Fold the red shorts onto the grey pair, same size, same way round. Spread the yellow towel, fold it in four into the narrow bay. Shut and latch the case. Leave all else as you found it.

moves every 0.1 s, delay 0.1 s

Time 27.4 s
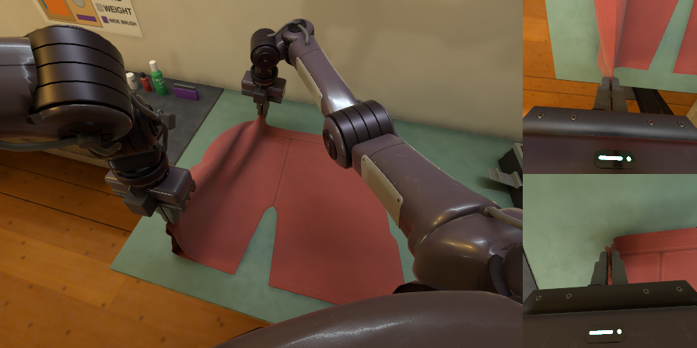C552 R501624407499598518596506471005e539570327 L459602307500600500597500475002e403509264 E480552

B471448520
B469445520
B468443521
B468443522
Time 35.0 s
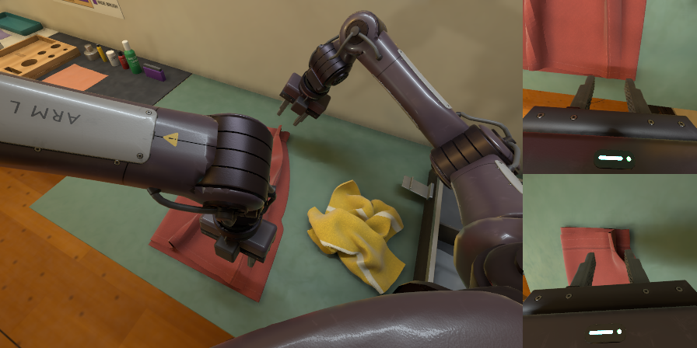C551 R518616394470590532585540467043e584574318 L488616296494600498590505457045e427515282 E480552

hold
R500499499
R499498499500500500503
hold
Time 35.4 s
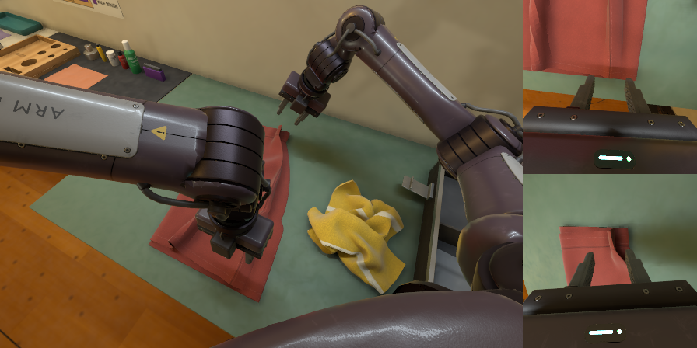C551 R518615393471591531586539467046e584571319 L488615296495600498590504457045e425514281 E480552

R499499498
hold
hold
hold
R495500502500500500495 L500501499
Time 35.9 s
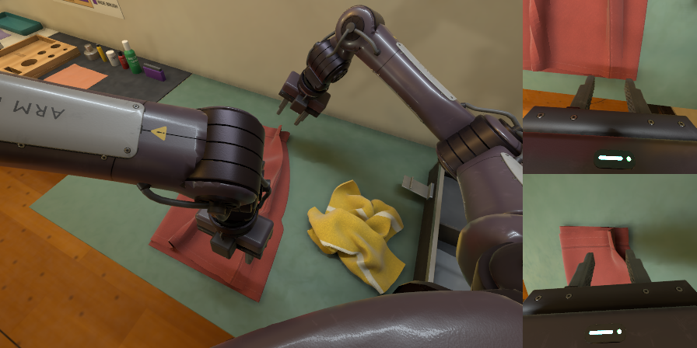C551 R518615393471591531586539467046e584571319 L488615296495600498590504457045e425514281 E480552

R489501505499500501487e489496507 L500503499
R483503508499501501500e486493509 L499506500501500499500
R480504510499501501492e483492510 L499507500501499498500
R480506510499501501500 L500508500501499498500
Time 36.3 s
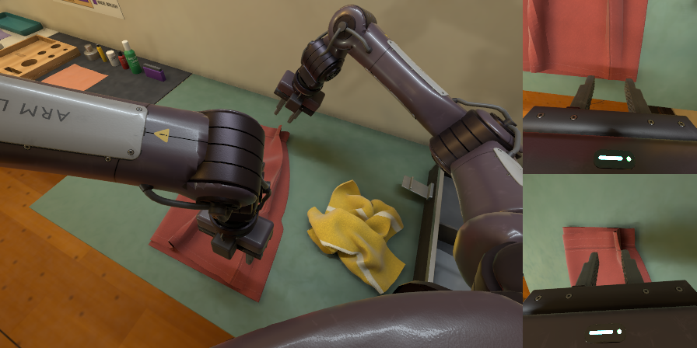C551 R515616395471591530586539466033e581570321 L488616296495600499590504457045e425515282 E480552

R483508509499501501492 L500509500500500498497
R486510507499501501500 L500509501501500498500
R488511506500501501495 L500509500501500498500
R491513505500500501500 L500510500
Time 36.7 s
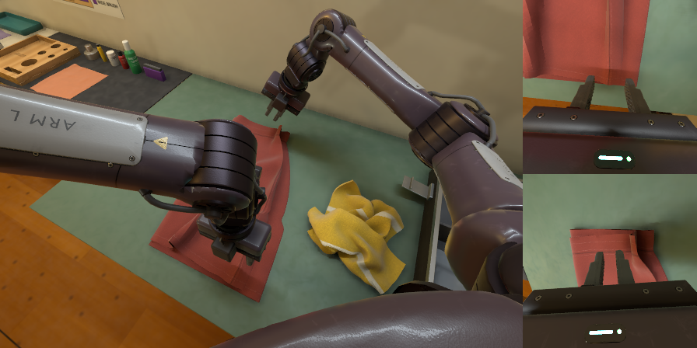C551 R506621400470591529584540464017e573569324 L488621297498600500591501458045e424518283 E480552

R494516503500500501497 L500511500
R496520502 L500512500
R496522502 L500513500
R497519501 L500512500
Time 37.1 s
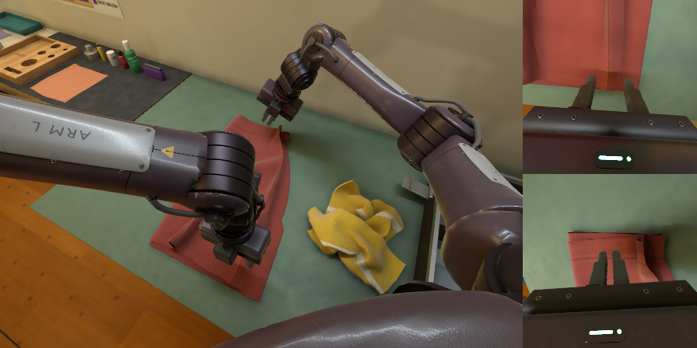C551 R503628403469591528584540463008e570572325 L488626298499600500590501457042e425522284 E480552

R499515499 L500511500
R506509496 L499510500
R514504493500500500503 L499509500
R520502490500500500503 L500507500
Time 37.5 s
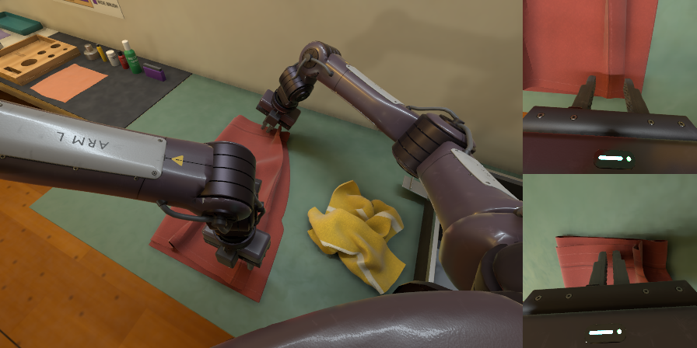C552 R504636403469591529584540463008e570574323 L488632298499600500590501457042e426525286 E480552

R522501488500500500503 L500506500
R522501487500500500503 L499505499e501501501
R521500488500500500496 L499505499e501502501
R520500489 L500504499e501502501
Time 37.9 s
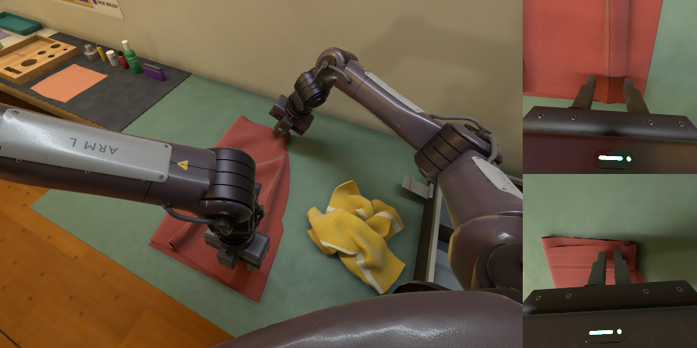C551 R513637398469591529584541463011e579576319 L488635299499600500590501457042e426527287 E480552

R518500490 L500503499
R515497492 L499502499
R511494492 L499502499
R508489492 L499501499
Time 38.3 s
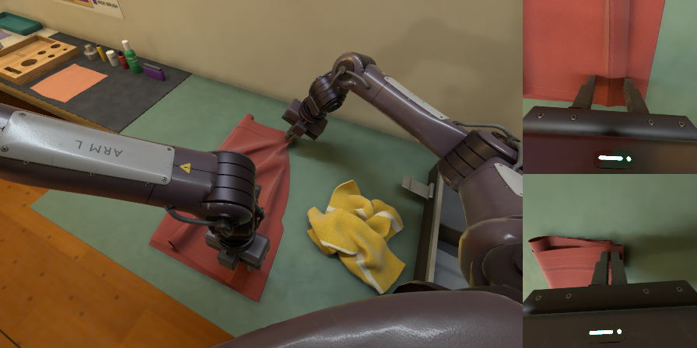C551 R521637395469591529584541463004e587576315 L488636299499600500590501457042e427527287 E480552

R506484491 L500501498
R505478491e507489500
R503475492 L499500499
R501478493 L499500499
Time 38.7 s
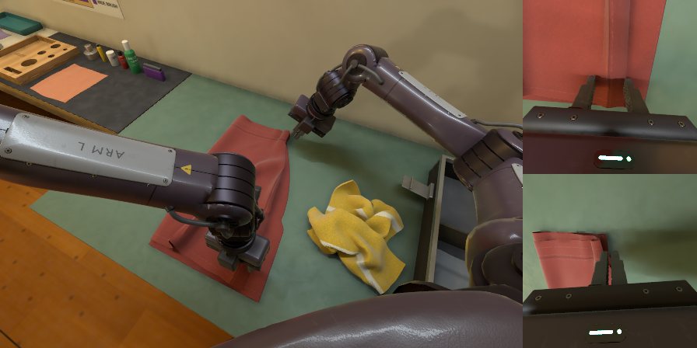C551 R524630391469591529584541463004e592573314 L488637299499600500590501457042e427528287 E480552

R499483495
R498490497
hold
hold
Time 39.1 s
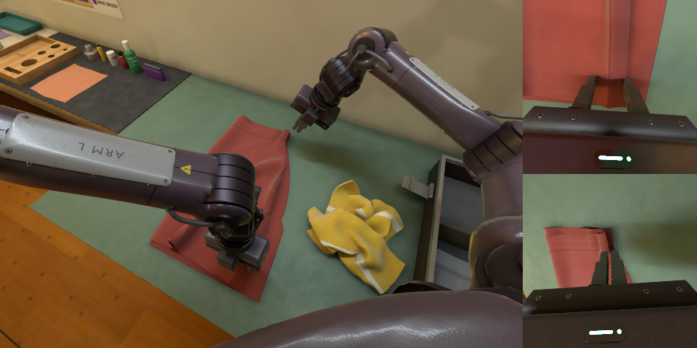C551 R525623390469591529584541463004e593570314 L488637299499600500590501457042e427528287 E480552

hold
hold
L499501499500500499500
L500504499
L500504499501500499500
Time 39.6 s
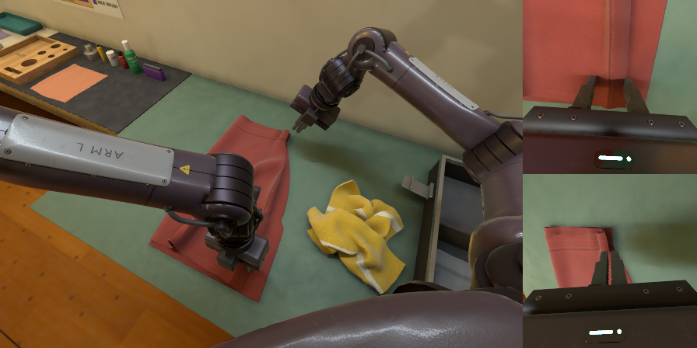C551 R524623390469591529584541463004e592570314 L488637299500600500590500457042e426528287 E480552

hold
L499500499
hold
L500501499
hold
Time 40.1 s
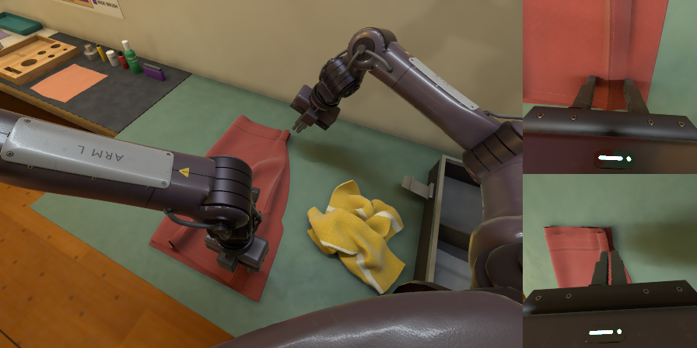C551 R524623390469591529584541463004e593570314 L488639299501600500590500457042e426529287 E480552

hold
L499500499500500500492
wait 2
L500501499
hold
